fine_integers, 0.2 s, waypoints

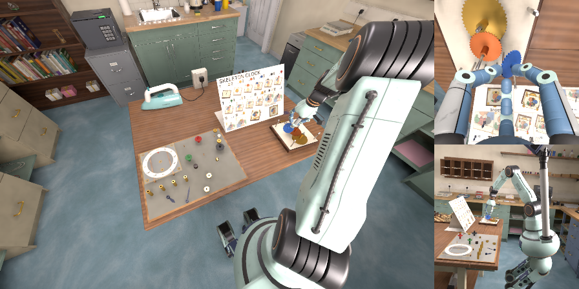R 358 -402 123, 14 -1 -99, 48 87 6, 17, tips 0 -16 147, 15 9 147, -15 8 147. Base. Head -24 55. Camera 41 181 679, 52 -23 -82, -41 -91 0
35802,-40243,12270,7564,29062,453,1736,0,-1618,14682,1454,868,14706,-1479,821,14698,0,0,0,-4201,9597

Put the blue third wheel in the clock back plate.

35663,-39993,12273,10552,27461,336,1719,0,-1624,14689,1475,814,14701,-1403,796,14624,9,4,1,-4180,9584
